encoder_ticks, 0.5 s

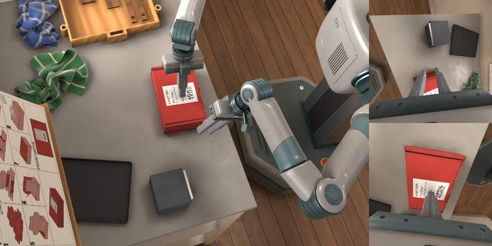R joints 102 20 -103 86 -68 65 -30, 655 22 90, -1 34 -94, -100 -3 0, 0. L joints 102 44 -86 118 -101 91 -15, 624 204 182, 43 1 -90, 90 2 43, 30. Torso joints 582. Base. Camera 963 720 1616, -18 -35 -92, -97 20 11
3206,2271,881,3022,1271,2787,1702,0,3211,2550,1074,3392,900,3081,1874,30,582,0,0,2048

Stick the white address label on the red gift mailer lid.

3207,2290,871,3091,1247,2761,1751,0,3210,2550,1074,3392,900,3080,1874,30,582,0,0,2048
